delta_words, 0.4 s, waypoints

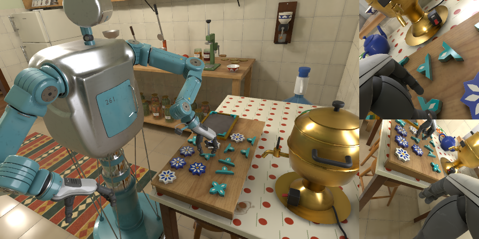R -289 498 411, 0 100 0, 88 0 48, 96, tips 15 -12 123, 21 106 124, 4 106 125. L 75 585 753, 0 100 0, -99 0 14, 19, tips 15 -23 125, 15 -70 125, 6 -44 74. Base. Camera 694, -4 48 87, 100 8 0

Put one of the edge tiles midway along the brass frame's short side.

R up 1 away 1t500500500i500500500 L down 22 tipaway 0 close 1t501499499i500500500m500500500 B500500500
